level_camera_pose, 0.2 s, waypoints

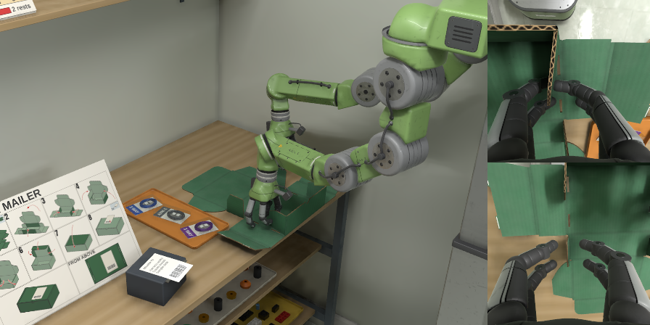R 151 997 1866, 8 99 -13, -61 -5 -79, 32, tips 18 -24 146, 18 24 146, -18 32 146, -18 -28 146. L 81 1071 1619, -5 100 -7, -63 -8 -77, 0, tips 19 -15 132, 18 -30 147, -18 -29 146, -18 19 146. Base. Camera 1091, 1 47 88, 100 -3 0
R538749717508599487439495421032t500500500i500500500m500500500r500500500 L520768655495600493437492423000t500500500i500500500m500500500r500500500 B500500500

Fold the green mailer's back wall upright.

R537750717508599488439495421033m500495500r500504500 L521770654494599492438490422000t500486484i500512500r500501501
